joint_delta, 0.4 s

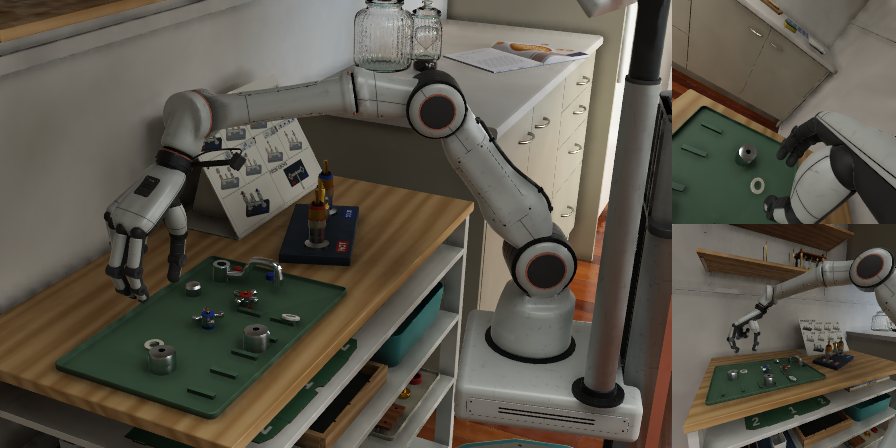R joints -13 30 69 12 72 -83, 700 269 128, -1 -1 -100, 42 91 -1, 59, tips 21 26 176, 34 106 178, 9 107 178, -14 57 94, -30 56 85. Torso joints 296. Base. Camera 106 1601 857, 19 -90 -40, -98 -21 1

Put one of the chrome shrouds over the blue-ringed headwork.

R430485570534387580501t500500501i500500500m500500500r500500500l500500500 B500500500
